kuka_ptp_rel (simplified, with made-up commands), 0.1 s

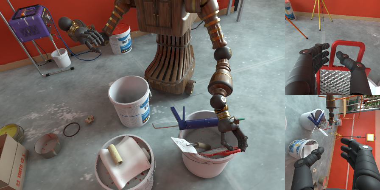R joints 34 25 104 96 -97 -42, 552 -150 746, 8 92 -37, 3 37 93, 45, tips 0 -32 145, 23 30 146, 0 30 146, -23 30 146. L joints 7 30 75 -24 -38 153, 634 611 392, 69 58 -44, 65 -76 1, 18, tips 0 19 145, 23 -17 147, 0 -17 147, -23 -17 147. Torso joints 345. Camera 1145 510 1204, -57 -42 -71, -48 87 -13

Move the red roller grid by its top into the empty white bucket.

R: GRIP(44.4)
L: PTP_REL {A1 -0.12, A2 -0.03, A3 0.09, A4 -0.91, A5 0.26, A6 0.80}
L: GRIP(9.1)
L: SET_thumb({thumb_x 0.0, thumb_y -1.0, thumb_z 0.1})
L: SET_index({index_x 0.0, index_y 1.2, index_z 0.0})
L: SET_middle({middle_x 0.0, middle_y 1.2, middle_z 0.0})
L: SET_ring({ring_x 0.0, ring_y 1.2, ring_z 0.0})
